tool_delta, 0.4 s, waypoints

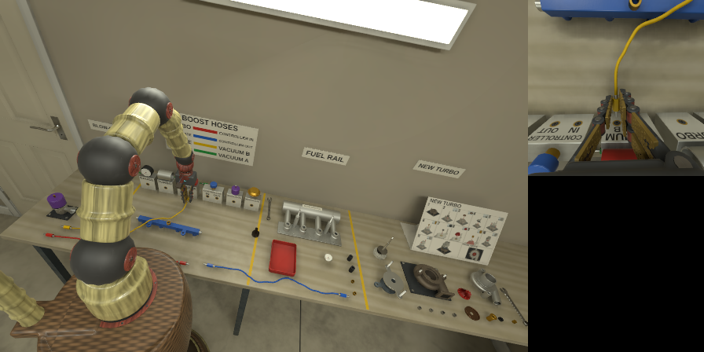R -256 961 888, 0 100 1, -99 0 11, 13. Base. Camera 1867, 10 64 76, 99 -15 0

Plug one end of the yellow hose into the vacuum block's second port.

R487500501500500498487 B500500500
